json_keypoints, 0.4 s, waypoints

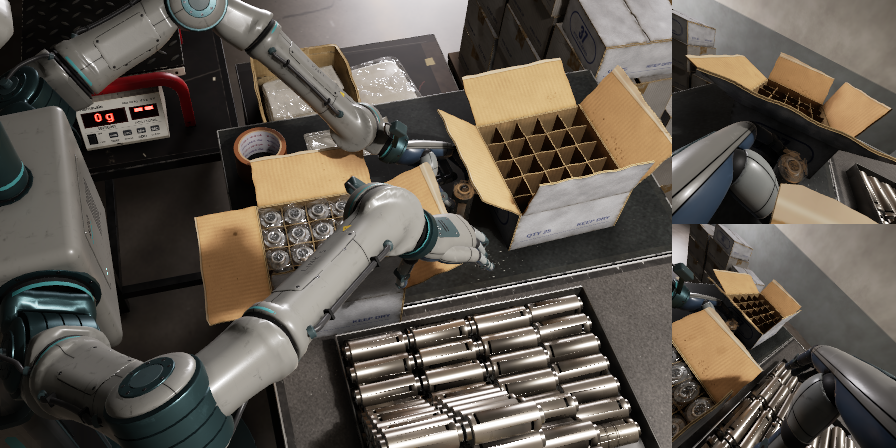R 576 -166 241, 0 0 -100, 98 17 0, 93, tips 15 -10 122, 21 103 119, 4 105 123, -13 105 119, -28 101 98. L 720 51 82, 30 -81 -49, -90 -41 13, 44, tips 15 -18 122, 24 -77 123, 6 -77 123, -9 -31 78, -18 -32 70. Camera 279 -681 1147, 16 56 -81, 96 -28 0
{"right": {"points": [575.8, -165.9, 361.3, 520.1, -175.8, 241.3, 631.5, -156.1, 241.4], "thumb": [14.8, -9.7, 122.0], "index": [21.3, 103.4, 119.1], "middle": [3.9, 105.1, 122.9], "ring": [-12.6, 105.4, 119.5], "little": [-28.4, 101.5, 98.4]}, "left": {"points": [683.4, 149.2, 141.3, 691.0, 38.1, 86.2, 748.5, 64.6, 77.8], "thumb": [15.1, -17.8, 121.9], "index": [23.8, -76.7, 123.0], "middle": [6.4, -76.6, 122.7], "ring": [-8.8, -31.5, 78.5], "little": [-17.8, -31.8, 69.9]}}

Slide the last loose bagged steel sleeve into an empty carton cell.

{"right": {"points": [575.7, -165.9, 361.3, 520.1, -175.8, 241.3, 631.4, -156.2, 241.3]}, "left": {"points": [684.6, 149.3, 142.0, 701.1, 43.1, 84.7, 738.4, 59.7, 79.4], "thumb": [15.0, -21.2, 121.1], "index": [23.8, -70.0, 123.0], "middle": [6.5, -73.4, 123.1], "ring": [-8.8, -30.6, 76.7], "little": [-17.8, -32.9, 71.1]}}
